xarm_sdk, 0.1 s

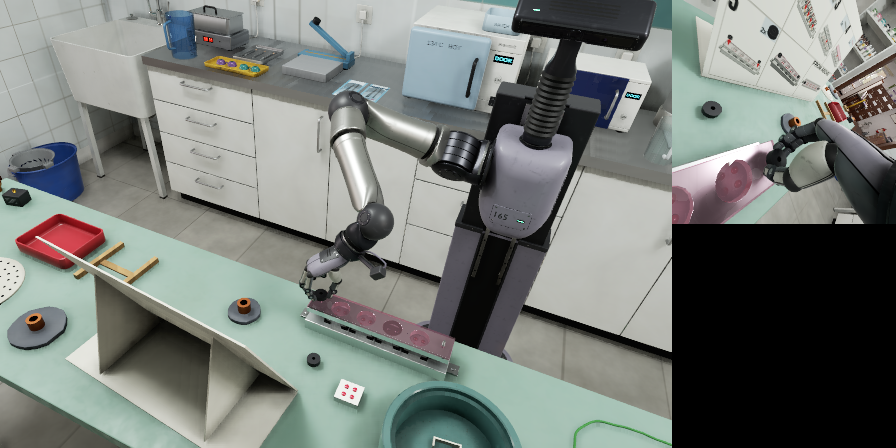R 472 -313 80, -1 0 -100, 50 -87 0, 19, tips 14 23 104, 20 54 105, 5 55 105, -8 34 49. Base. Camera 1072 -44 765, -74 -30 -61, -42 91 5
arm.set_servo_cartesian([472.1, -313.0, 79.6, -179.7, 0.2, 29.9])
arm.set_gripper_position(199)
arm.move_thumb(13.7, 23.1, 104.1)
arm.move_index(19.7, 54.2, 104.7)
arm.move_middle(5.1, 54.9, 104.9)
arm.move_ring(-8.0, 33.8, 49.0)
base.move(0.0, 0.0, 0.0)

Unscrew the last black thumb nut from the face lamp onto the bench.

arm.set_servo_cartesian([472.0, -313.7, 82.6, -180.1, -0.1, 53.9])
arm.set_gripper_position(42)
arm.move_thumb(12.7, 39.2, 99.1)
arm.move_index(19.5, 48.3, 102.8)
arm.move_middle(5.0, 48.4, 102.6)
arm.move_ring(-8.0, 34.8, 48.0)
base.move(0.1, 0.0, 0.0)
